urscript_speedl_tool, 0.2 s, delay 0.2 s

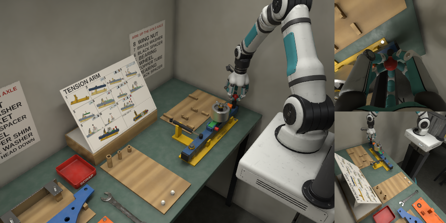R 369 821 1196, 0 100 0, 86 0 -51, 28, tips 0 -22 145, 22 -8 146, 15 16 146, -10 19 145, -20 -5 145. Base. Camera 953, 1 61 79, 100 -2 0

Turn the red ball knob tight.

speedl(in_tool([0.000, 0.000, 0.000, 0.02, -0.03, 0.03]), a=5)
rq_move(208)
set_thumb([0.000, -0.040, 0.015])
set_index([0.050, -0.035, 0.025])
set_middle([0.045, 0.040, 0.025])
set_ring([-0.020, 0.057, 0.025])
set_little([-0.056, -0.010, 0.021])
set_base([0.000, 0.000, 0.00])
